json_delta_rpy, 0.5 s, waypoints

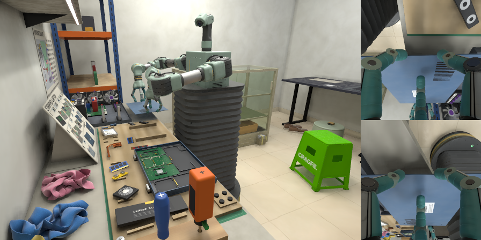R 380 -378 68, 1 26 -97, -87 48 12, 58, tips 0 -39 147, 34 14 146, -30 17 146. L 370 -77 76, 1 -24 -97, 86 50 -12, 58, tips 0 40 147, 32 -16 146, -30 -18 146. Base. Camera 701 1207 467, -36 -87 -33, -92 38 0

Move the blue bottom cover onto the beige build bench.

{"right": {"position": {"x": -0.1, "y": -20.9, "z": -50.2}, "rotation": {"roll": 0.3, "pitch": -0.1, "yaw": 0.4}, "grip": 0.38, "thumb": {"thumb_x": 0.0, "thumb_y": 2.3, "thumb_z": -0.4}, "index": {"index_x": -3.8, "index_y": 3.3, "index_z": -0.1}, "middle": {"middle_x": 0.2, "middle_y": 0.0, "middle_z": 0.1}}, "left": {"position": {"x": -0.9, "y": -28.1, "z": -49.8}, "rotation": {"roll": -0.8, "pitch": -0.2, "yaw": -0.5}, "grip": 0.40, "thumb": {"thumb_x": 0.0, "thumb_y": -3.4, "thumb_z": -0.5}, "index": {"index_x": -1.0, "index_y": -2.9, "index_z": 0.0}, "middle": {"middle_x": -1.4, "middle_y": -0.9, "middle_z": 0.0}}, "base": {"forward": 0.1, "left": 0.0, "turn_left": 0.0}}
